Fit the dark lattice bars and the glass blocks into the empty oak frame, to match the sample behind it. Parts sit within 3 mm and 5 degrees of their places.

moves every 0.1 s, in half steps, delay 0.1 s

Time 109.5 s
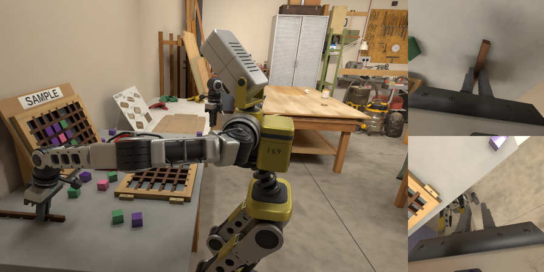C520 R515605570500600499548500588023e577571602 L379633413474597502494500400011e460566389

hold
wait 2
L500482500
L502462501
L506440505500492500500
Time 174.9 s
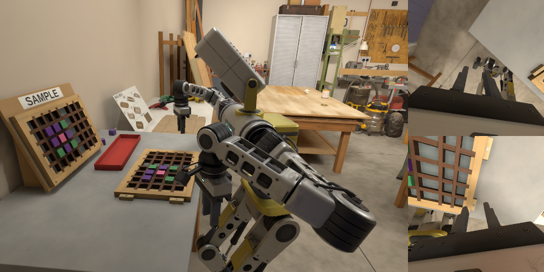C520 R474605540501600500459501591035e515571599 L510605380500600500458500591035e564574344

B500500582
B500500584
B500500586
B500500587
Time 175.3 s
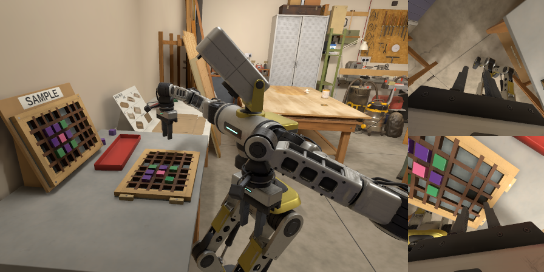C520 R460605519501600500437501578035e486571586 L535605372500600500437500577035e596574350

B500500587
B500500587
B500500586
B500500586
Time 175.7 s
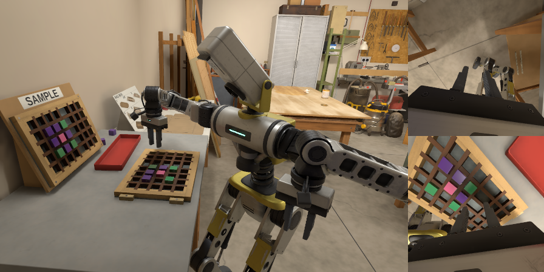C520 R451605490501600500417501556035e454571559 L565605371500600500417500556035e633574370

B500500584
B500500583
B500500580
B500500577
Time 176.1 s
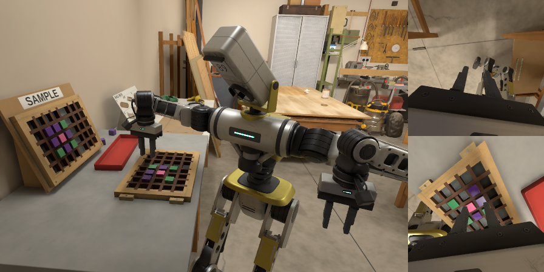C520 R450605468501600500407501537035e439571539 L587605376500600500407500537035e651574387

B500500574
B500500571
B500500567
B500500563
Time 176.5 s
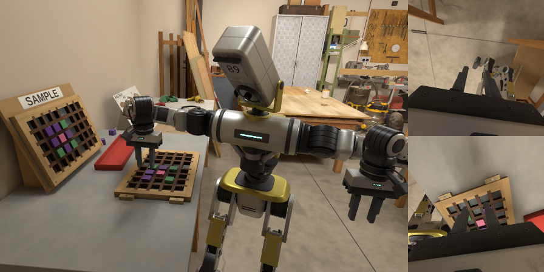C520 R454605445501600501401501516035e428571512 L607605386500600500401500516035e668574411

B500500558
B500500553
B500500548
B500500542
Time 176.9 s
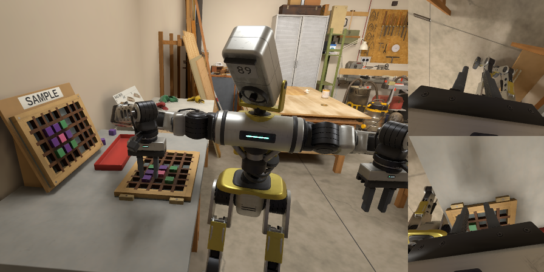C520 R461605428501600501400501498035e423571485 L622605398500600500400500497035e678574436

B500500536
R499500502 L499500497 B500500531
R499500502500502500500 B500500525
B500500519
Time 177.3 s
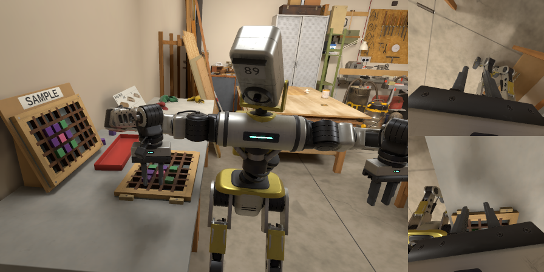C520 R465605420501600501401501489035e422571475 L629605404500600500401500488035e681574446

B500500512
L500500500500502500500 B500500506
B495500501
B484500500
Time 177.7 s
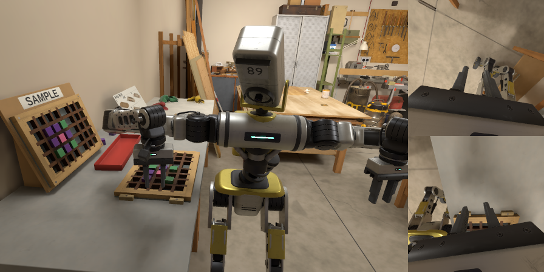C520 R467605417500600501401501487035e422571471 L631605406500600500401500486035e682574452

B469500500
B455500500
B446500500
B440500500
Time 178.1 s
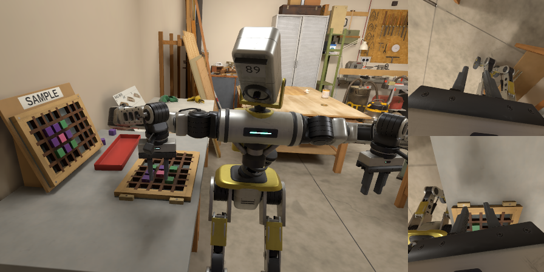C520 R468605432501600501401501487035e423571481 L632605420500600500401500486035e683574463

R499500502 B439500499
B442500499
B449500500
B460500500
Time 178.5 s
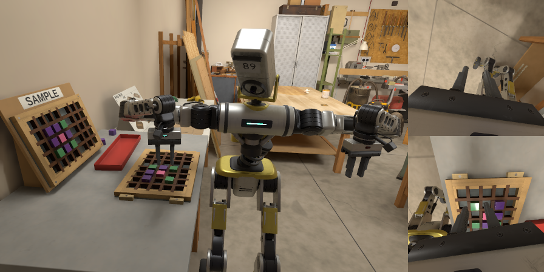C520 R469605460501600501401501487035e425571513 L634605448500600500401500486035e685574493

B473500500
B487500499
B498500492
B502500476
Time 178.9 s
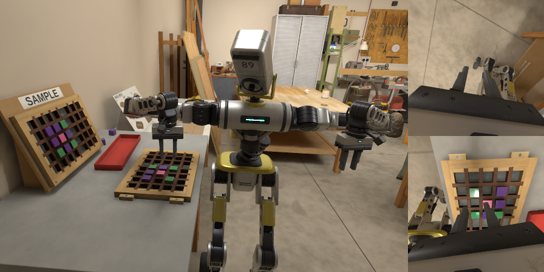C520 R470605468500600500401501487035e426571521 L634605456500600500401500487035e685574501

L499500497 B501500458
L497500501 B499500445
R498500504 L497500501 B499500440
B500500443
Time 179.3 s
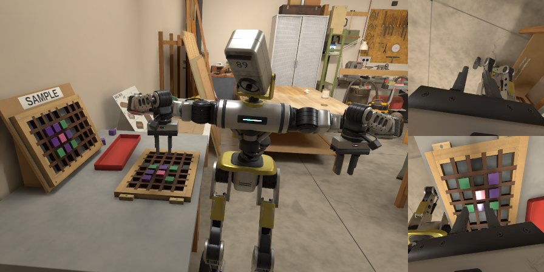C520 R462605481501600501400501502035e427571540 L623605444500600500400500502035e680574481

R500500500 B500500454
B499500471
R501500498 L502500501
hold
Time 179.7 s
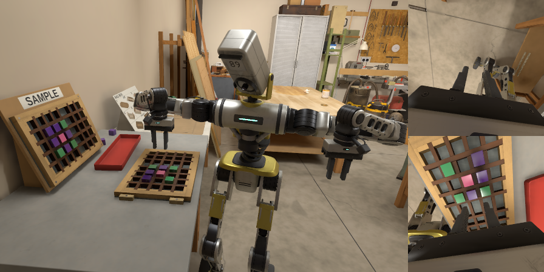C520 R459605491501600500401501512035e429571553 L615605438500600500401500511035e676574469

R501500498
hold
hold
R495502506500502500508
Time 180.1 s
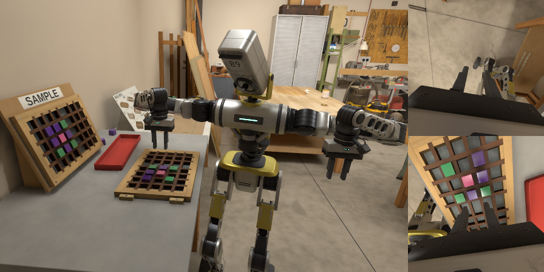C520 R459605490501600501401501512035e429571552 L615605438500600500401500511035e676574470

R484504514500504500500
R460510533500512500500
R436514554500520500500
R415516573500526500500
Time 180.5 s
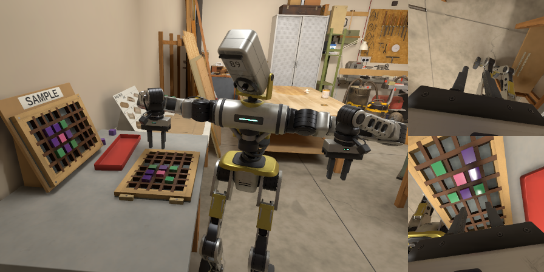C520 R453607495501600501402501518043e431571559 L615605438500600500401500511035e676574470

R404518581500528500500
R399518585500530500500
R398518587500530500500
R398518587502530501500
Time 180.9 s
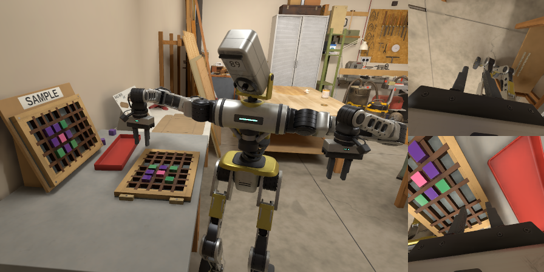C520 R432610512502600500408502538043e445570580 L615605438500600500401500511035e676574470

R397518586501530503500
R397518586501530503500
R398518584499532502500
R396518583495532504500e506506505
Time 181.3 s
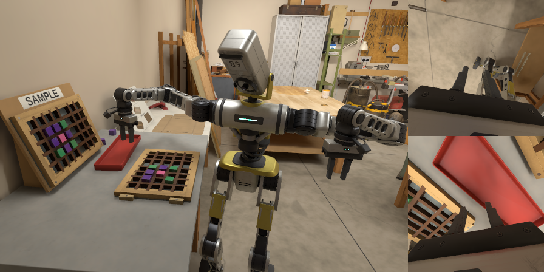C520 R411614531501600500418501558043e454568587 L615605438500600500401500511035e676574470

R394518582494530508500e498510499
R392518581491530513500e496514498
R391518579486530518500
R392518577484530521500
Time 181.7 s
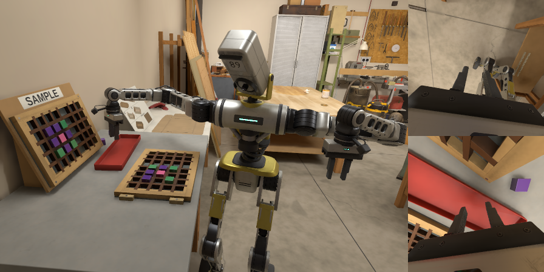C520 R388618549495600494433501575043e454570588 L615605438500600500401500511035e676574470

R399518573487528520500
R420518558491522518500
R443516536494516512500
R468510517496508507500
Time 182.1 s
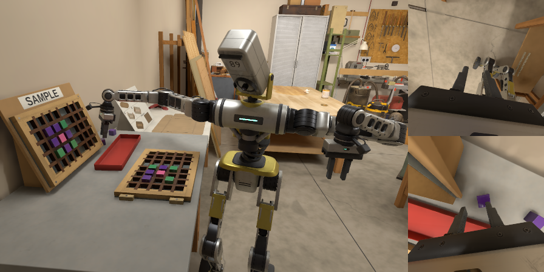C520 R370622564481597488448501585043e451573586 L615605438500600500401500511035e676574470

R486504502500502504500
R496504498
hold
hold
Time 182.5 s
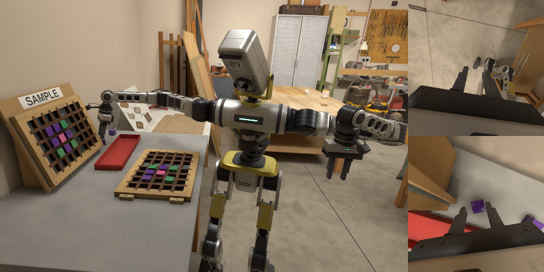C520 R367623565478597488450500587043e450574585 L615605438500600500401500511035e676574470

hold
hold
R498510499499502502500
R498520499
R500526500
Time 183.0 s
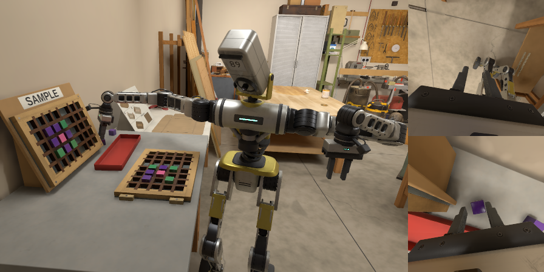C520 R367625565477597487451500587043e450574585 L615605438500600500401500511035e676574470

R500524500
R500518500
R500510500
hold
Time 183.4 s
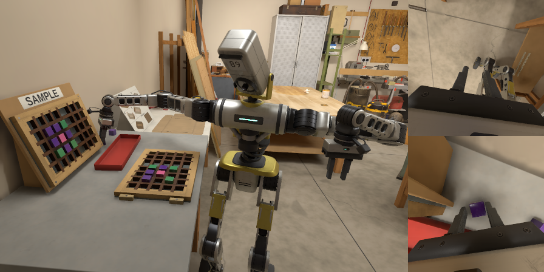C520 R367629565477597487451500587043e450576585 L615605438500600500401500511035e676574470

hold
R500500500500500500460
R500500500500500500460
R500500500500500500490
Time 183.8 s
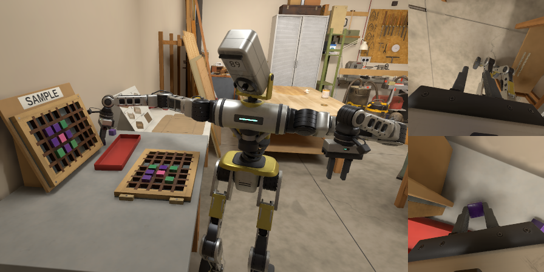C520 R367629565477596487451500587031e450576585 L615605438500600500401500511035e676574470

R500500500500500500490
R500500500500500500490
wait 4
R500484500
R501464498
R508438489500498500500
R521426477500494500500
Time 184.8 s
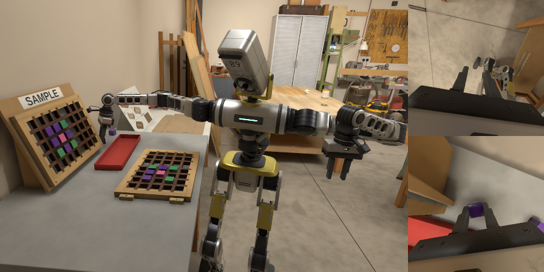C520 R367626565477596487451500587031e450575585 L615605438500600500401500511035e676574470

R545446453500486500500
R566476430498480499500e528502524
R579494413499476497500e527508521
R586500405498474499500e524508519
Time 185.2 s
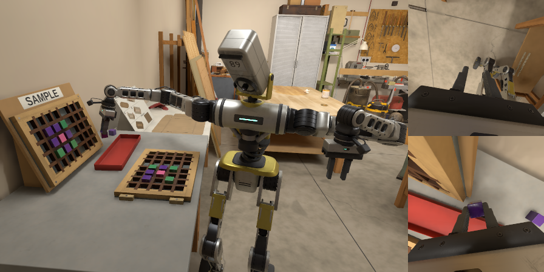C520 R377615553478596485441500581031e456572589 L615605438500600500401500511035e676574470

R591502403500472500500e519504515
R594500402498470499500e511504508
R593500400499470497500e500502500
R593502400499472497500e489502494
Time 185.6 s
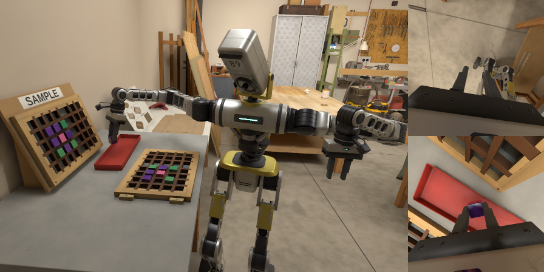C520 R394615535481596482428499569031e459573592 L615605438500600500401500511035e676574470

R592502401499472497500e481500488
R592500401498472499500e472500481
R591500399498472499500e461500471
R591500399500470500500e450498458
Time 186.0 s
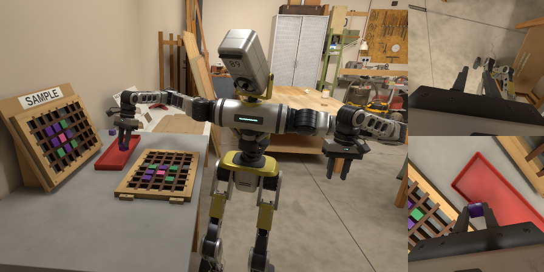C520 R414615514486597478415500553031e456573589 L615605438500600500401500511035e676574470

R592500401500470500500e442498447
R592500401498472499500e436500433
R592500401499472497500
R591500403501472498500
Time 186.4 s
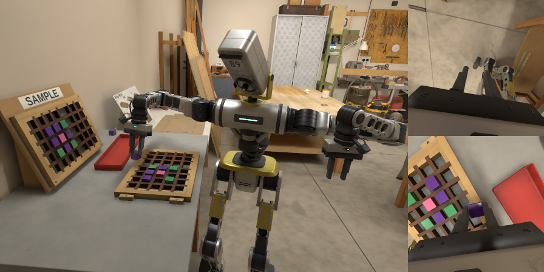C520 R436615491491597475405500532031e440572573 L615605438500600500401500511035e676574470

R590502405500472500500
R585504411498474499500
R569516428498478499500
R547528448498484499500
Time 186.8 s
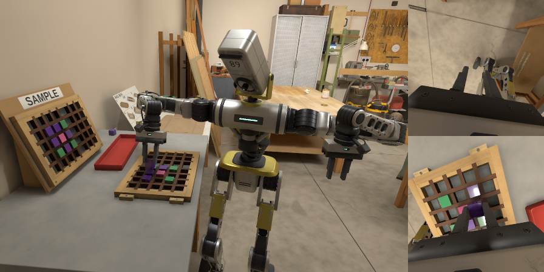C520 R452615473496597475401500514031e430572554 L615605438500600500401500511035e676574470

R525530473
R510522489500498500500
R501514498
R498508499
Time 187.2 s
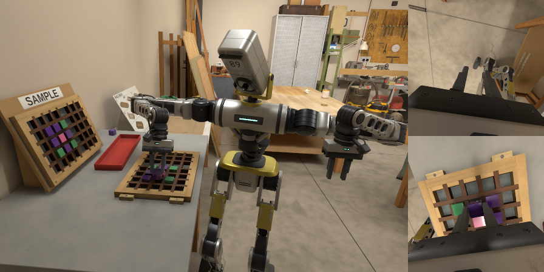C520 R459621466498597475400500507031e427573544 L615605438500600500401500511035e676574470

R499506502
hold
hold
hold
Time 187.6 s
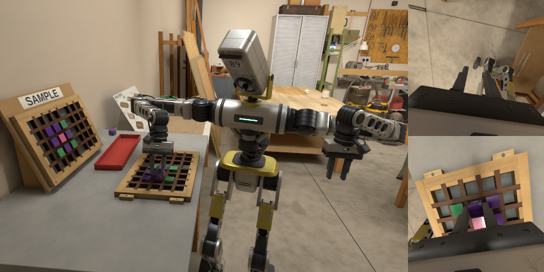C520 R459622466498597475400500507031e427573544 L615605438500600500401500511035e676574470

R501500498
R503500495
R503502495500498500500
R502506496
R503510499
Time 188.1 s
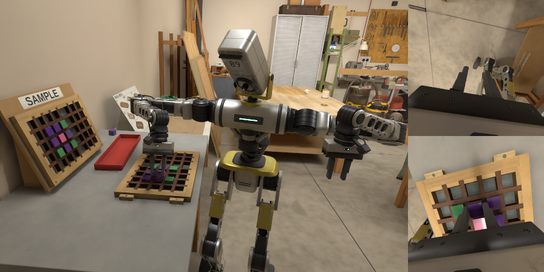C520 R460623465498597475400500507031e427573543 L615605438500600500401500511035e676574470

R502510501
R500510500
R499510502
R500510500
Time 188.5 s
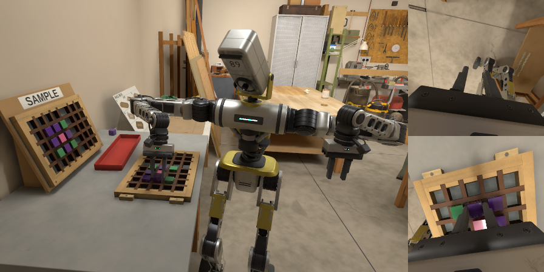C520 R460625465498597475400500506031e427574543 L615605438500600500401500511035e676574470

R500510500
R500510500
R500510500
R500508500
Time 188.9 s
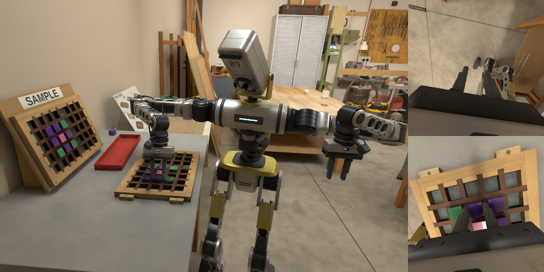C520 R460628465498597475400500506031e427574543 L615605438500600500401500511035e676574470

hold
hold
R500500500
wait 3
R500500500500500500510
R500500500500500500504
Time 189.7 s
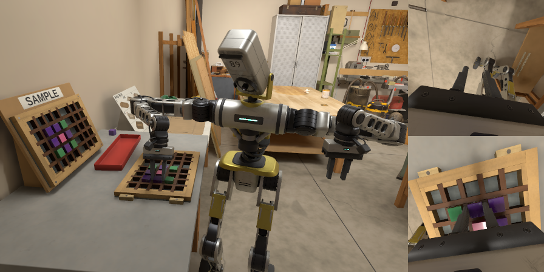C520 R460628465498597474400500506031e427574543 L615605438500600500401500511035e676574470

hold
hold
R500494500
R498482504500502500500
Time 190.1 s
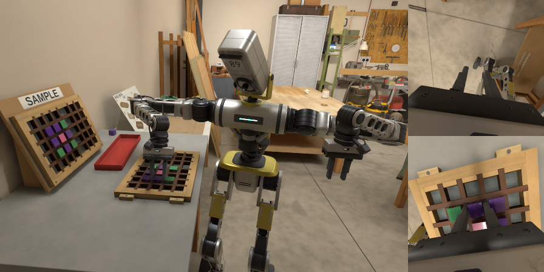C520 R460628465498597475400500506035e427574543 L615605438500600500401500511035e676574470

R490470515503506499500
R476466537507512499500
R461472563514520498508
R444484590520530497500
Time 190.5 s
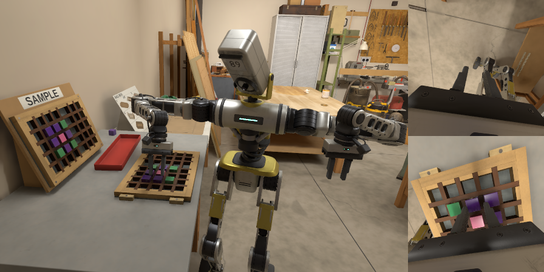C520 R457622469497597477401500511035e427573547 L615605438500600500401500511035e676574470

R432496609523536494500
R427500618522540493500
R427500618520540492500e557490599
R428500616514540494500e564492590
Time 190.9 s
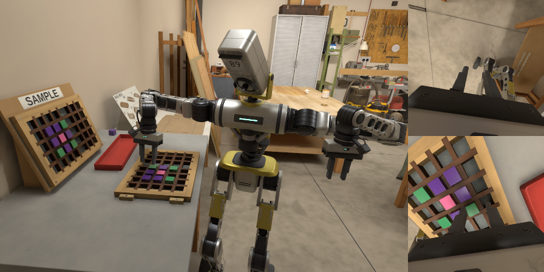C520 R444620491497600492406500535043e435570566 L615605438500600500401500511035e676574470

R427502613509540496500e569490583
R427502613505540498500e570494573
R426500612503540499500
R426500612500540500500
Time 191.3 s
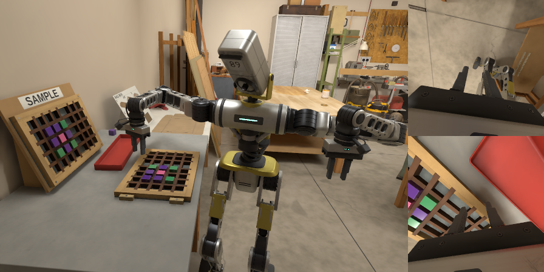C520 R428621515500600499421501561043e450568584 L615605438500600500401500511035e676574470

R426500612500538500500
R426500612502538501500e537498524
R427500611502540501500e524504515
R427500611502540501500e517506511
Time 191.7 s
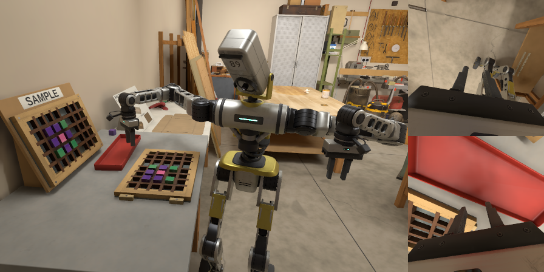C520 R413621539501600499442501581043e461567593 L615605438500600500401500511035e676574470

R427500611501540503500
R424500611500540504500
R422500611501540507500
R420500610500540513500
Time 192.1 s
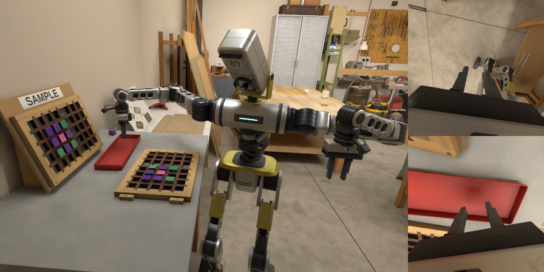C520 R395620566499600498472501596043e462567593 L615605438500600500401500511035e676574470

R419500609499538520500
R418500610500538522500
R420504605500538525500
R429512594501534523500
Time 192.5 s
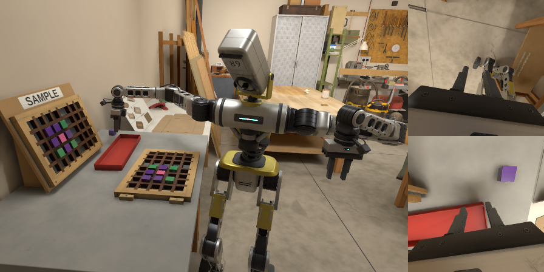C520 R380620587488599499497501600043e459569591 L615605438500600500401500511035e676574470

R443514574503526520500
R463510546504516513500
R479504518503508506500
R489502503
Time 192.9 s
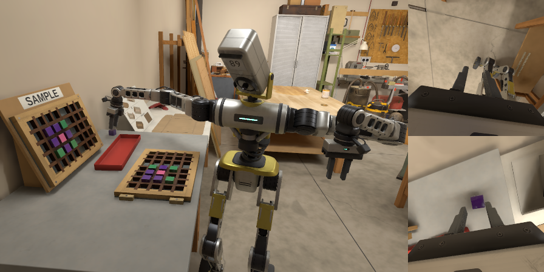C520 R369623604476597503516501599043e453572588 L615605438500600500401500511035e676574470

hold
hold
hold
hold
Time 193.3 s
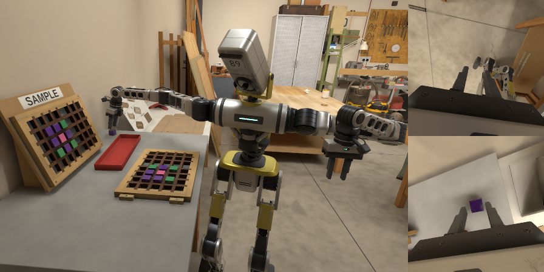C520 R368623604475597504518500598043e452572587 L615605438500600500401500511035e676574470

hold
R498512499499500502500
R497522501499502502500
R499526502
